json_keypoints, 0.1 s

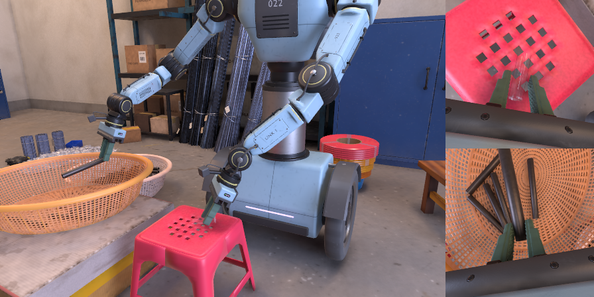R 350 -579 381, 32 -20 -92, -23 -96 13, 19. L 420 -87 280, 31 -39 -87, -77 -64 0, 28. Camera 1156 393 759, -83 -47 -29, -49 87 -3
{"right": {"points": [311.4, -554.6, 492.2, 354.6, -560.4, 378.7, 345.7, -597.8, 383.8]}, "left": {"points": [382.6, -40.8, 383.8, 401.9, -102.6, 279.9, 438.9, -72.2, 279.7]}}

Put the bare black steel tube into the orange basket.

{"right": {"points": [310.9, -565.4, 488.7, 350.2, -586.1, 376.7, 343.8, -604.8, 379.7]}, "left": {"points": [382.7, -40.6, 384.1, 397.3, -106.2, 280.3, 443.6, -68.2, 280.0]}}
